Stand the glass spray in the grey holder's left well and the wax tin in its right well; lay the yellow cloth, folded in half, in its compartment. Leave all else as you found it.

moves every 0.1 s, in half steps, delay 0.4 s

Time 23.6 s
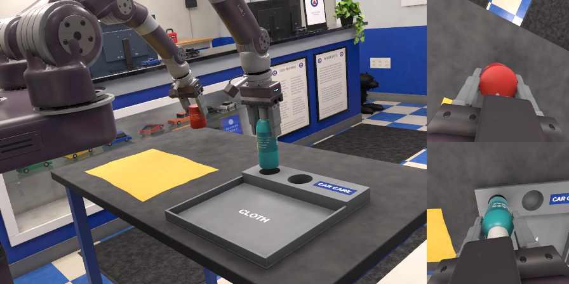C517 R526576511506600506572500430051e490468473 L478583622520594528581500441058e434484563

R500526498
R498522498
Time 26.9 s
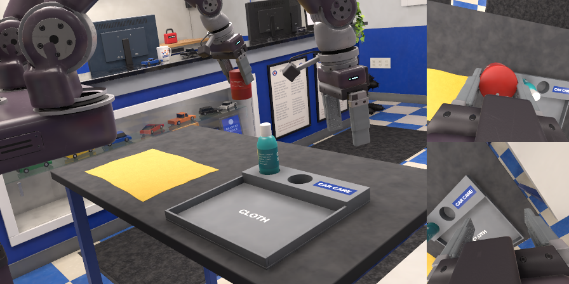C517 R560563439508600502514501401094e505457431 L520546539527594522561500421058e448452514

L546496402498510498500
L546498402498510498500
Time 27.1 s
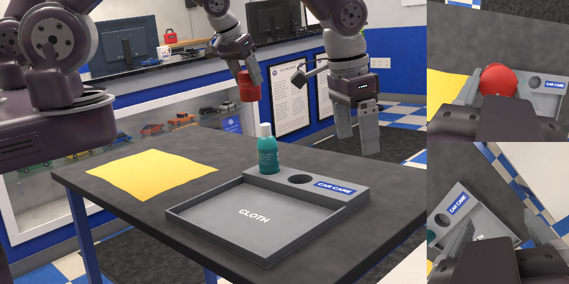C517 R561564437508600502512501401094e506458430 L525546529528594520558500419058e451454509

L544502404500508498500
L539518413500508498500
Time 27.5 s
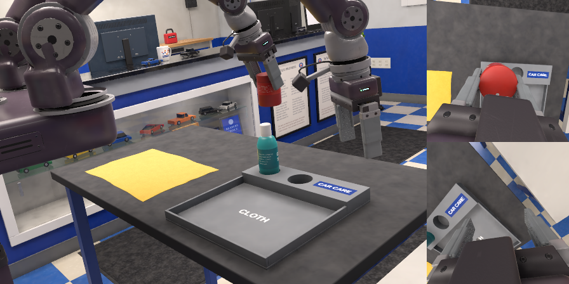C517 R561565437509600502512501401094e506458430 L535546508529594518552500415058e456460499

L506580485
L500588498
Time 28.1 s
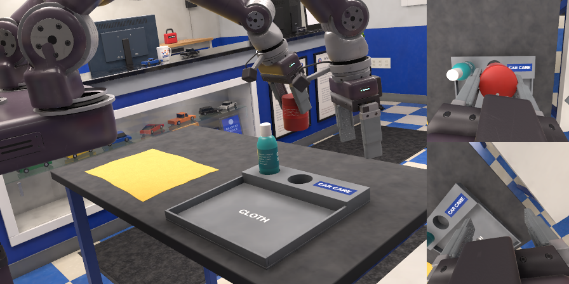C517 R561565437509600502513501401094e506458430 L543564492530594517548500412058e464479491

L496546503
L494522503
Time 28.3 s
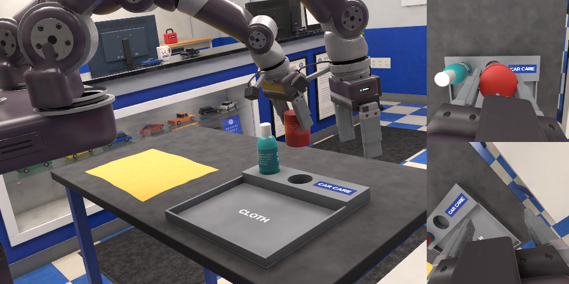C517 R561565437509600502513501401094e506458430 L543574492530594517548500412058e465486491

hold
hold
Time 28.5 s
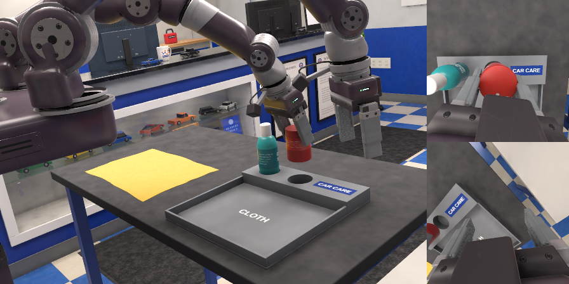C517 R561565437509600502513501401094e506458430 L543580492530594517548500412058e466492491

hold
hold
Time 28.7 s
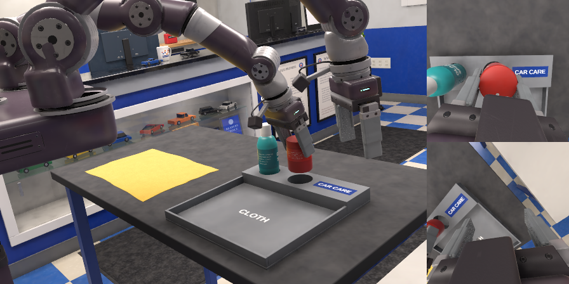C517 R561565437509600502513501401094e506458430 L543585492530594517548500412058e466494491

hold
R496498503 L496496503
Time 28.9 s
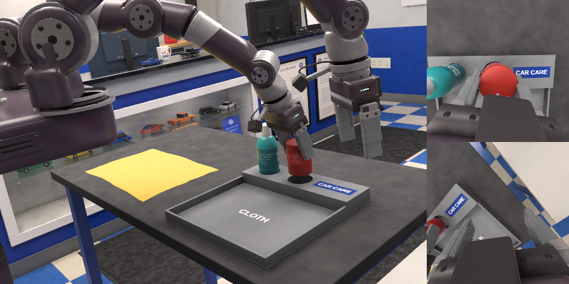C517 R561565437509600502513501401094e506458430 L543585492530594517548500412058e466494491

R495496505 L495496505
hold
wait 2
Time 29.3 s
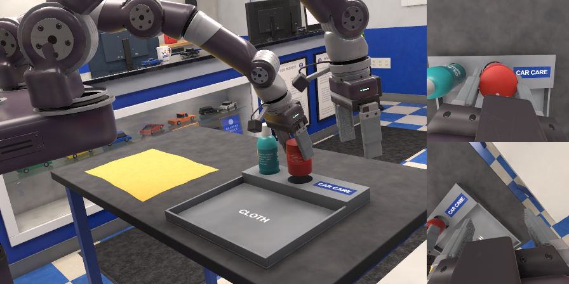C517 R561565437509600502513501401094e506458430 L543585492530594517548500412058e466494491

L496506499
L496514499
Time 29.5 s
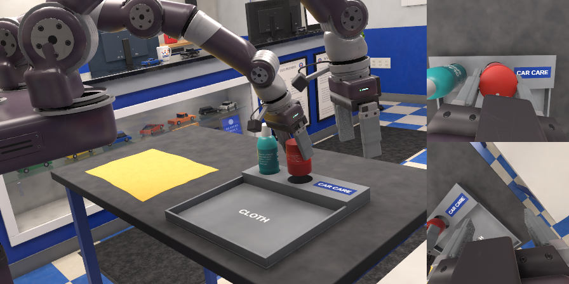C517 R561564438509600502513501401094e506458430 L543585493530594517548500412058e466494491

L496518499
L496520501
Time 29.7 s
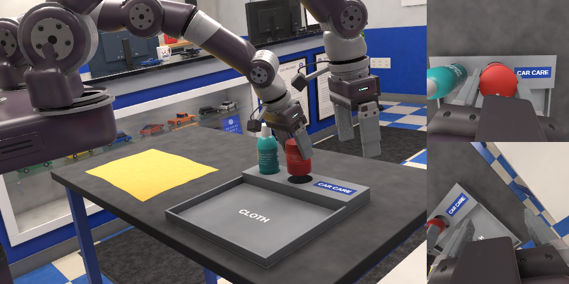C517 R561564437509600502513501401094e506458430 L543585493530594517548500412058e466494491

L496522501
L496522501
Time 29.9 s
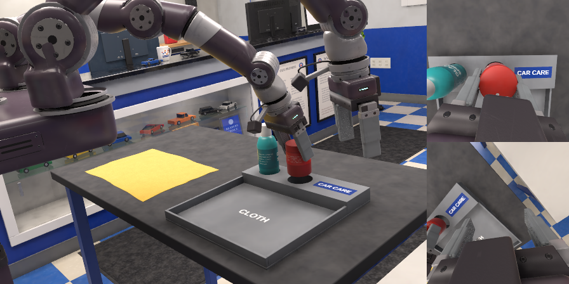C517 R561565437509600502513501401094e506458430 L543587493530594517548500412058e466496491

L496520501
L496520501
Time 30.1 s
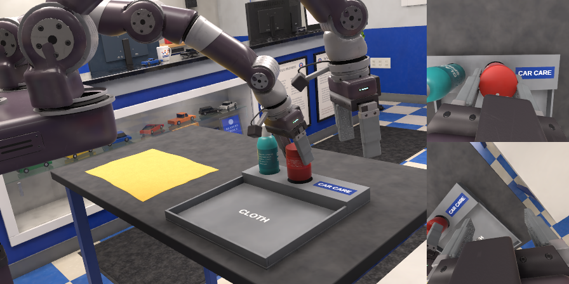C517 R561564437509600502513501401094e506458430 L543590493530594517548500412058e466498491

L496520501
L496516501
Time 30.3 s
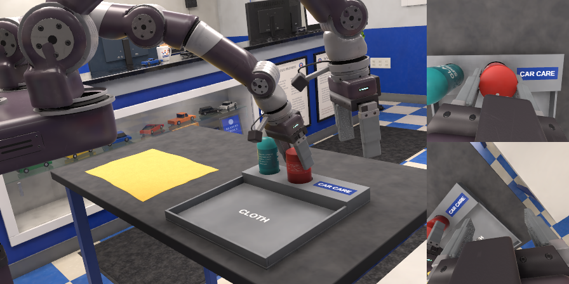C517 R561564437509600502513501401094e506458430 L543592493530594517548500412058e466500491

L496508501
hold
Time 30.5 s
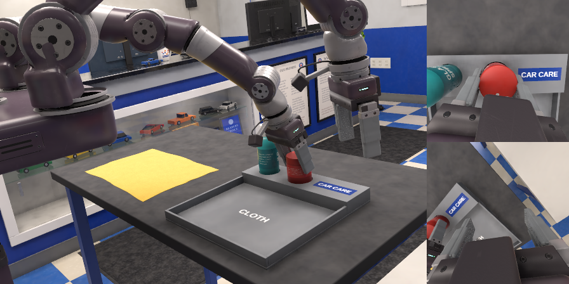C517 R561564437509600502513501401094e506458430 L542594493530594517548500412058e466503491

hold
hold
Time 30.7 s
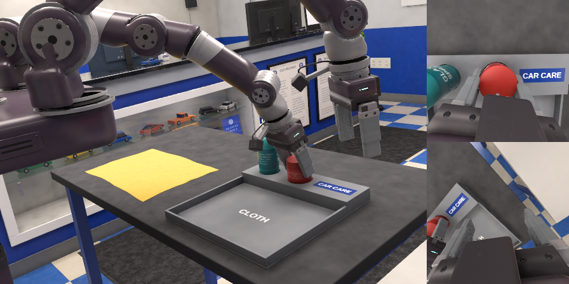C517 R561564437509600502513501401094e506458430 L542597493530594517548500412058e466505491

R498498500
L496498501500500500517
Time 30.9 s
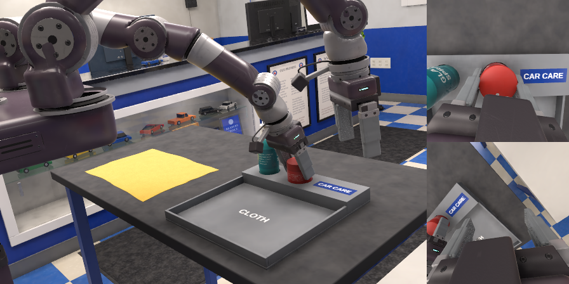C517 R561564437509600502513501401094e506458430 L543597493531594517548500412058e466506491

hold
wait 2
L494488499
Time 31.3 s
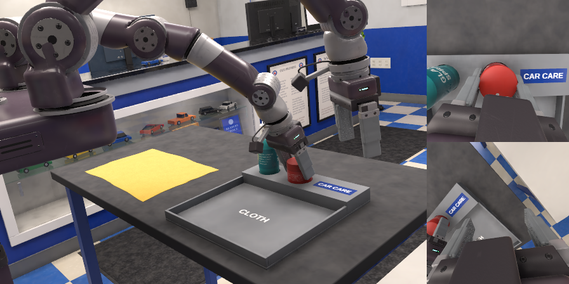C517 R561565437509600502513501401094e506458430 L543597493531594517548500412064e466506491

L489470496
L485446494
